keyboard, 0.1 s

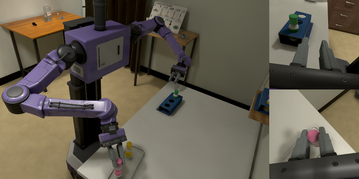R -12 689 488, 30 71 -63, -90 -1 -44, 23. L 299 707 1136, -48 28 -83, -87 0 50, 26. Base. Camera 792, 4 57 82, 100 -7 0

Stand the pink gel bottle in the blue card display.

R> d10 r20 w16 i1 q5 j1 x6
